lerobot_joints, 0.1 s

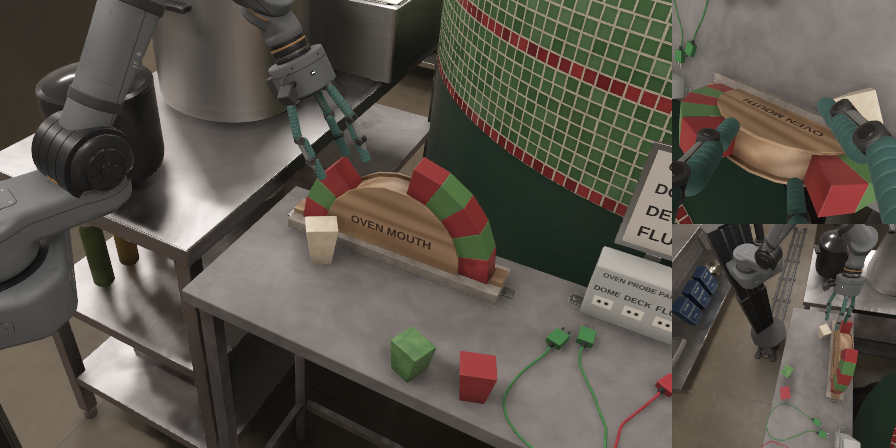R joints -17 -10 25 103 -54 59 -61, 627 102 232, 33 -37 -87, -94 -16 -29, 82. Torso joints 936. Base. Camera 243 -755 819, 32 72 -62, 92 -38 3
{"j1.pos": -17.0, "j2.pos": -10.2, "j3.pos": 25.2, "j4.pos": 102.7, "j5.pos": -53.8, "j6.pos": 59.3, "j7.pos": -60.6, "grip.pos": 64, "t1.pos": 935.8, "forward.pos": 0.0, "left.pos": 0.0, "turn_left.pos": 0.0}

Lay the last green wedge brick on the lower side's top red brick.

{"j1.pos": -11.1, "j2.pos": -8.6, "j3.pos": 21.2, "j4.pos": 108.8, "j5.pos": -50.7, "j6.pos": 51.9, "j7.pos": -59.1, "grip.pos": 64, "t1.pos": 935.8, "forward.pos": 0.1, "left.pos": -0.1, "turn_left.pos": 0.0}
